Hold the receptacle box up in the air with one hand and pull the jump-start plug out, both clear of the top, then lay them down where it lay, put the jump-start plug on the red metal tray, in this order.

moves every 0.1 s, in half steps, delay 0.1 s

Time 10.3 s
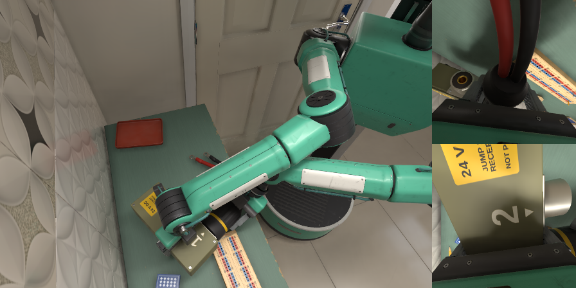C555 R487684298502600501570498572100e565598340 L514680312447578467571520432070e632614310

Re496504500 Le509532489
Re496504500 Le513560485
Re496504500 Le513572487
Re496504500 Le510574493
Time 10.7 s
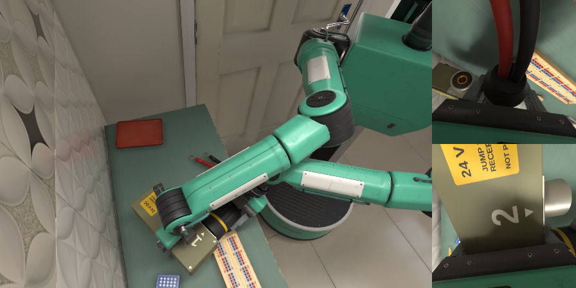C555 R487684298502600501570498572100e565598340 L514680312446578467571520432070e634625308

Re496504500 Le508574499
Re496502500 Le506574506
R488484495502510506500e502508500 L518486523502498496500e497558510
R486476497513508517500e519518493 L518486525493498486500e483518517
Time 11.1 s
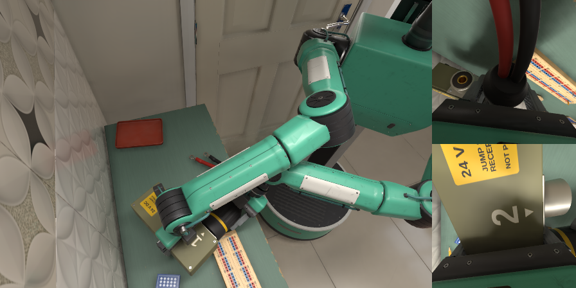C555 R487683299499600503570499572100e566598340 L514680313448578465572518432070e634639310

R484470497522508526500e529530490 L520486529484500479500e471484520
R484470497526506530500e533540489 L524488528482500475500e467474521
R486468495524506530500e529540492 L524486528482500475500e467474521
R485468493525506532500e526542494 L524488528482502473500e468482525
